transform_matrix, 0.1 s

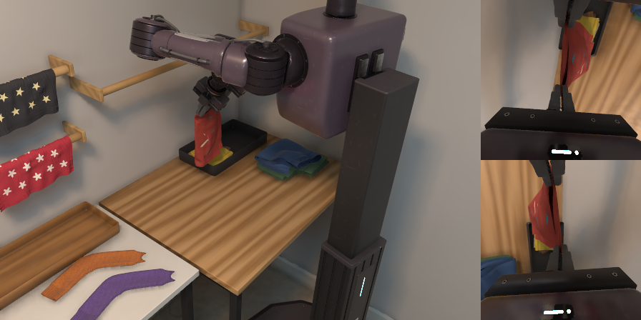R 541 -13 1125, 50 21 -84, 80 27 54, 4. L 500 101 1124, 54 7 -84, -80 -27 -53, 3. Base. Camera -626 895 1822, 63 -55 -54, -64 -77 3
right matrix: -0.340 0.797 0.499 0.541 0.940 0.271 0.207 -0.013 0.030 0.539 -0.842 1.125; gripper: 0.004
left matrix: 0.267 -0.801 0.536 0.500 -0.959 -0.275 0.068 0.101 0.093 -0.532 -0.841 1.124; gripper: 0.003
base: 0.000 0.000 0.000

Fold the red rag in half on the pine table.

right matrix: -0.372 0.796 0.477 0.527 0.928 0.302 0.218 0.016 0.030 0.524 -0.851 1.124; gripper: 0.006
left matrix: 0.302 -0.800 0.519 0.484 -0.949 -0.306 0.081 0.129 0.094 -0.517 -0.851 1.123; gripper: 0.006
